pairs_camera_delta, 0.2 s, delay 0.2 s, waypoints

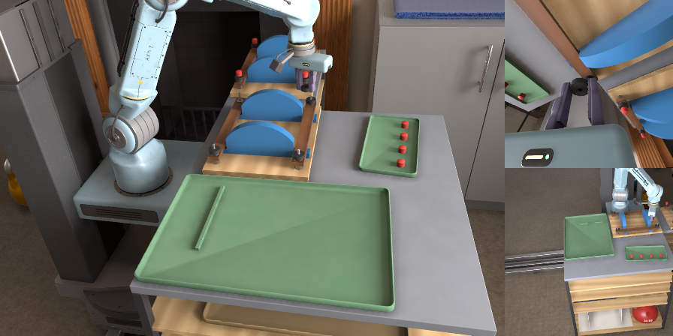R 128 -217 1222, 7 81 58, -85 -26 47, 25. Base. Camera 654, -6 -81 -58

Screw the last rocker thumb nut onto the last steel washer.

position x=-94 y=-35 z=+25 rotation rx=-2.0 ry=-20.8 rz=-14.6 grip=-25 | base forward=+0 left=+0 turn_left=+0.0
